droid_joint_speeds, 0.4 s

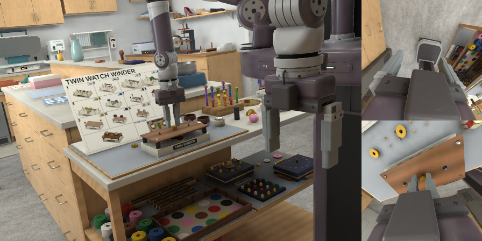R joints 58 55 -1 128 7 -3 41, 221 -453 93, 0 -1 -100, -96 27 0, 23. L joints -2 22 29 106 0 24 2, 405 175 195, 0 0 -100, 0 -100 0, 94. Torso joints 790. Base. Camera 842 469 401, -56 -79 -26, -79 60 -10

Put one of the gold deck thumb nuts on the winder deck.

[-0.06, 0.03, -0.13, -0.26, -0.38, 0.39, 0.01, 0.63, 0.00, 0.00, 0.00, 0.00, 0.00, 0.00, 0.00, 0.00, 0.000, 0.000, 0.000, 0.000]
